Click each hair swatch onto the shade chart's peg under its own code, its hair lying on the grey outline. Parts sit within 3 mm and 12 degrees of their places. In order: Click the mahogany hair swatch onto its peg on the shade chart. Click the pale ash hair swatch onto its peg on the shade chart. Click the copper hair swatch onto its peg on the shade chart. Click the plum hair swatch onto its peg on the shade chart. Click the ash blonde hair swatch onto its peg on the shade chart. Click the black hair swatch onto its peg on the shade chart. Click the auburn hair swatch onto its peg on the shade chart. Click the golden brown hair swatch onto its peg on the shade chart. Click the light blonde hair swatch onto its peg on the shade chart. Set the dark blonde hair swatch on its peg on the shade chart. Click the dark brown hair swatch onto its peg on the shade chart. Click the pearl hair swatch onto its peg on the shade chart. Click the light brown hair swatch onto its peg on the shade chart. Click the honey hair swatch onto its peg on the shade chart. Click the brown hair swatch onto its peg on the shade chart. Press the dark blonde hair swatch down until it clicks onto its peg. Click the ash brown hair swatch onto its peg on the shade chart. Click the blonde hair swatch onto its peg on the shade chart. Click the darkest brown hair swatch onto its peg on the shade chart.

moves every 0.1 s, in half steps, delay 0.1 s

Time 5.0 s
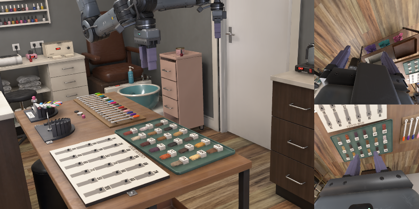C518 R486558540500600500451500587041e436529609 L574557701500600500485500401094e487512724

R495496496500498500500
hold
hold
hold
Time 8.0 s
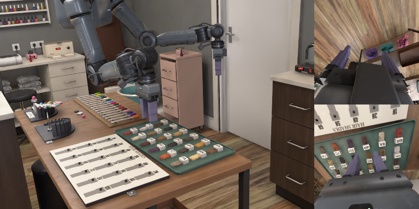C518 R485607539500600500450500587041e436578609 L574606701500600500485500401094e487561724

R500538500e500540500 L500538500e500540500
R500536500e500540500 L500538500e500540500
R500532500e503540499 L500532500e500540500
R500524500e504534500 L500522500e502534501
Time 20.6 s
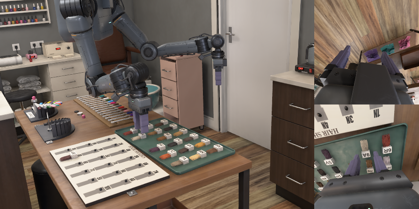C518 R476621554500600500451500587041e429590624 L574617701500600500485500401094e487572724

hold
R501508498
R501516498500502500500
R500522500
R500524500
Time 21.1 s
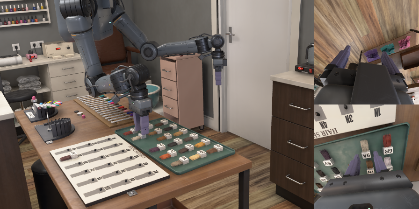C518 R476623553500600500452500588041e427591624 L574617701500600500485500401094e487572724

R500520500
R501512498
hold
hold
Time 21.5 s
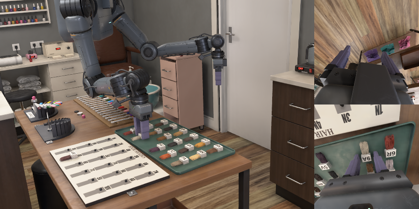C518 R477627553500600500452500588041e426591624 L574617701500600500485500401094e487572724

R500500500500500500460
hold
hold
hold
hold
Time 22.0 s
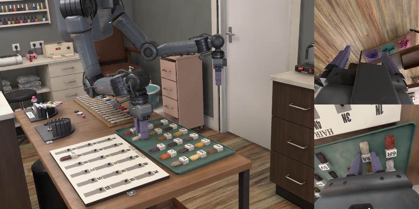C518 R477627553500600500452500588026e426591624 L574617701500600500485500401094e487572724

hold
R500496500
R498484499
R498470495
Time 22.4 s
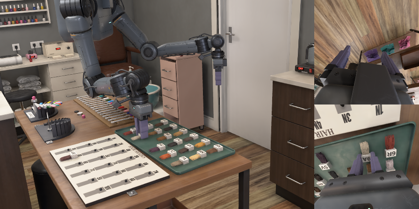C518 R476625553500600500452500588025e427591624 L574617701500600500485500401094e487572724

R495462473
R488462447
R483474425
R480490413
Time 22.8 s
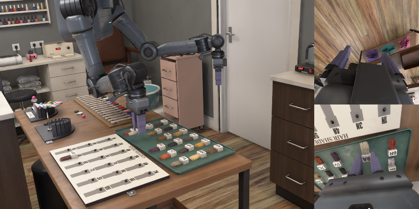C518 R474618543500600500452500588025e433590617 L574617701500600500485500401094e487572724

R478498409
R478500409
R479498410
R479498410
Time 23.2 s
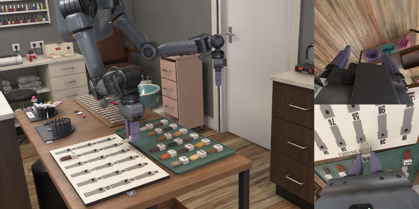C518 R469618523500600501452499588025e436588601 L574617701500600500485500401094e487572724

R479500410498500499500
R479500410
R479498410
R479498410
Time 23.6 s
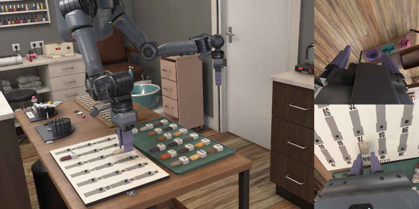C518 R464618502500600500452500588025e436583584 L574617701500600500485500401094e487572724

R480502413
R481504420
R485510439
R492516463
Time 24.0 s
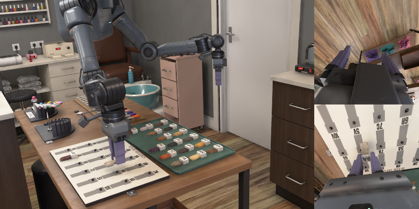C518 R460619485500600500452500588025e434576569 L574617701500600500485500401094e487572724

R496516485
R499510497
hold
hold
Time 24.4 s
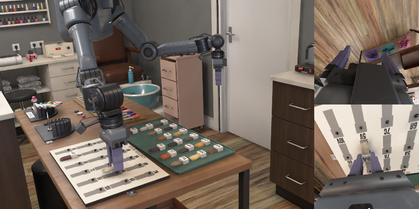C518 R460621483500600500452500588025e433575568 L574617701500600500485500401094e487572724

R500500500
hold
R500502500
R500506500
R500510500
R500514500
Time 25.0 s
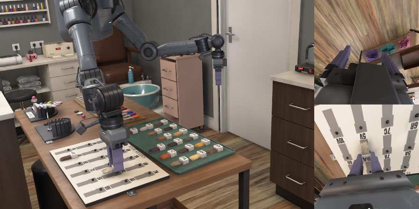C518 R460622483500600500452500588025e433575568 L574617701500600500485500401094e487572724

R500518500
R500522500
R501526498
R502530501
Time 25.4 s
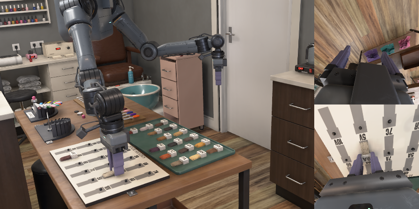C518 R460624483500600500452500588025e432574567 L574617701500600500485500401094e487572724

R500528500498498499500
R500514500
R500500500
R500496500
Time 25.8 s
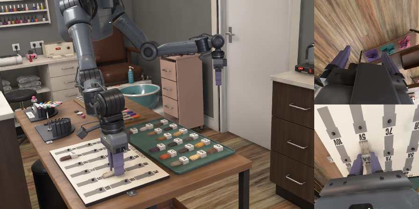C518 R460625483499600500452499588025e432575568 L574618701500600500485500401094e487572724

hold
hold
hold
R501496498499498497516
hold
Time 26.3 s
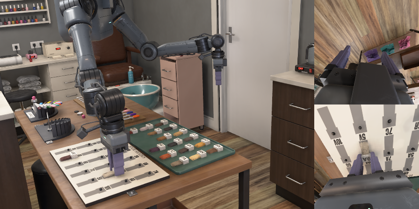C518 R460625483499600500452499588025e432575567 L574617701500600500485500401094e487572724

hold
hold
R501498503
R503486504500500500500
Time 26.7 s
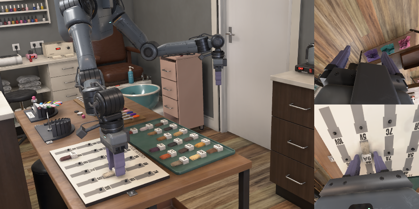C518 R460624483500600500451500587041e432575568 L574617701500600500485500401094e487572724

R509474504
R529470518
R551476536500498500500
R567488546
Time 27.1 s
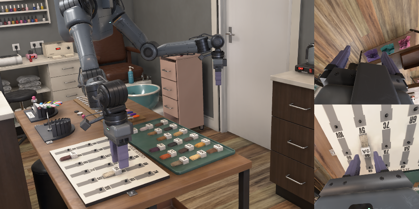C518 R466618487500600499451501587041e436576571 L574617701500600500485500401094e487572724

R570496548
R571500546500498500500
R571502546
R570500548
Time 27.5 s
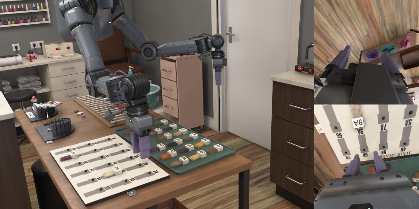C518 R482618498500600499450500587041e441577576 L574617701500600500485500401094e487572724

R568500547502498501500
R570502548
R568504544501498498500
R552508534
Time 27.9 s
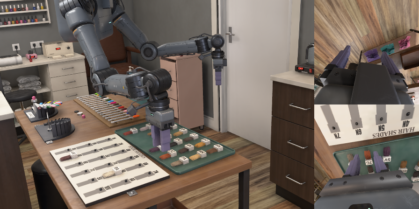C518 R498618508500600500449500586041e446578580 L574617701500600500485500401094e487572724

R533514523
R515512510
R504508502500498500500
R500504500
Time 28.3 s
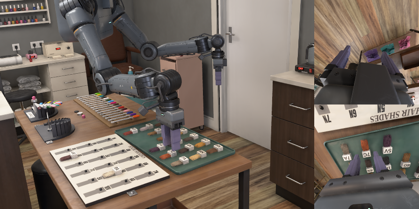C518 R502620511500600500448500586041e447578581 L574617701500600500485500401094e487572724

R500502500500500500500
hold
hold
R498506499
R498516499500502500500
